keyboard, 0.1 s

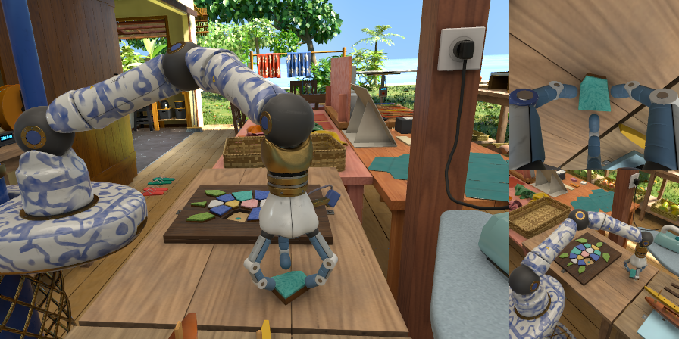R 40 327 488, -1 100 0, 4 0 -100, 53, tips 0 -35 136, 30 17 136, -30 17 136. Base. Camera 348, -1 28 96, 100 4 0

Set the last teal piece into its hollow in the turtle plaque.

> f4
